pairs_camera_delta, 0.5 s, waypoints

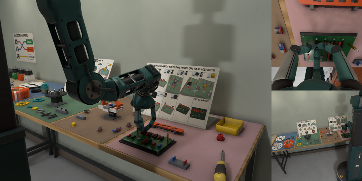R 33 154 915, 4 97 25, 40 21 -89, 7, tips 0 -13 151, 10 6 152, -10 6 152. Base. Camera 414, -2 -97 -24

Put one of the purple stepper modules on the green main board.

position x=-1 y=+13 z=+3 rotation rx=+0.0 ry=+0.0 rz=-0.2 grip=-7 thumb thumb_x=+1 thumb_y=+8 thumb_z=-4 index index_x=-9 index_y=-9 index_z=-6 middle middle_x=+8 middle_y=-6 middle_z=-5 | base forward=+0 left=+0 turn_left=+0.0
